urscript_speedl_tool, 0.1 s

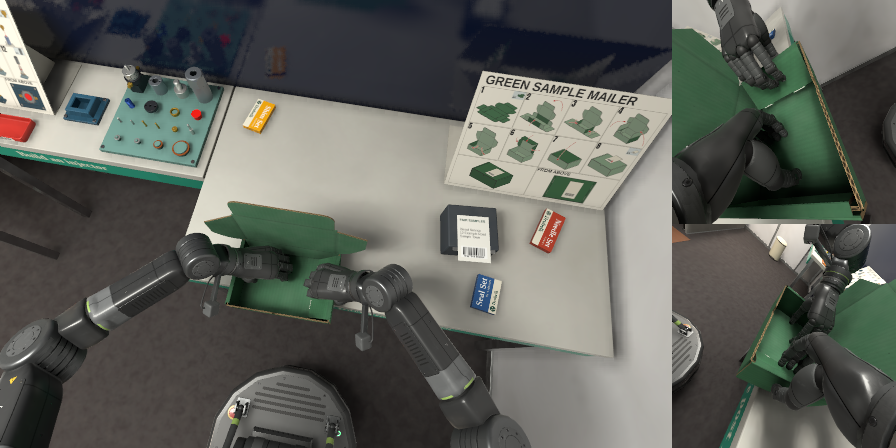R -18 861 131, -4 100 1, -97 -4 25, 30, tips 15 25 123, 21 68 124, 4 72 124, -13 69 122, -27 71 109. L -163 897 181, 0 100 1, -100 0 -9, 55, tips 17 -11 124, 21 -80 125, 4 -82 125, -13 -81 122, -27 -83 109. Base. Camera 1715, 0 94 34, 100 0 0

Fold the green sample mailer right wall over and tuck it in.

speedl(in_tool([0.000, 0.000, 0.000, 0.00, 0.00, 0.00]), a=5) # right
rq_move(171) # right
set_thumb([0.000, 0.000, 0.000]) # right
set_index([0.000, 0.000, 0.000]) # right
set_middle([0.000, 0.015, 0.010]) # right
set_ring([0.000, 0.000, 0.000]) # right
set_little([0.000, 0.000, 0.000]) # right
speedl(in_tool([0.000, 0.000, 0.000, 0.00, 0.00, 0.00]), a=5) # left
rq_move(148) # left
set_thumb([-0.001, -0.015, -0.001]) # left
set_index([0.000, 0.000, 0.000]) # left
set_middle([0.000, 0.000, 0.000]) # left
set_ring([0.000, 0.000, 0.000]) # left
set_little([0.000, 0.000, 0.000]) # left
set_base([0.000, 0.000, 0.00])
